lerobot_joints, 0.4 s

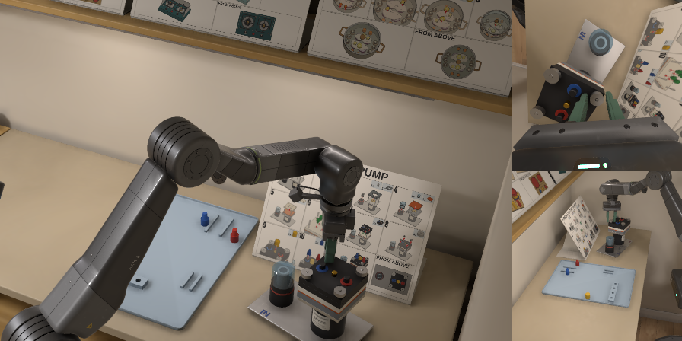R joints 39 51 52 0 77 -138, 523 -455 186, 0 0 -100, 99 16 0, 33. Torso joints 533. Base. Camera -711 -540 1219, 81 17 -56, 23 -97 4
{"j1.pos": 38.7, "j2.pos": 51.3, "j3.pos": 51.7, "j4.pos": 0.0, "j5.pos": 77.1, "j6.pos": -137.7, "grip.pos": 30, "t1.pos": 532.6, "forward.pos": 0.0, "left.pos": 0.0, "turn_left.pos": 0.0}

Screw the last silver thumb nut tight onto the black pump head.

{"j1.pos": 38.7, "j2.pos": 51.3, "j3.pos": 51.7, "j4.pos": -0.1, "j5.pos": 77.2, "j6.pos": -154.9, "grip.pos": 0, "t1.pos": 532.6, "forward.pos": 0.0, "left.pos": 0.0, "turn_left.pos": 0.0}
